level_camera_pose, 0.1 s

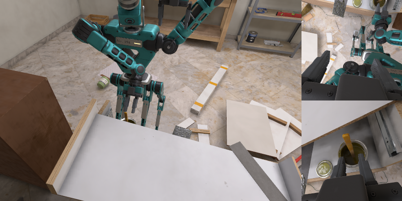R -91 675 614, -19 70 -68, -96 0 27, 30. L 98 287 739, 0 100 0, -96 0 26, 94. Camera 846, 2 70 71, 100 -3 0
R477669404481570432404500527030 L524572435500600500404500526094

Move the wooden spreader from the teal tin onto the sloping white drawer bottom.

R476672399482571432404501527027
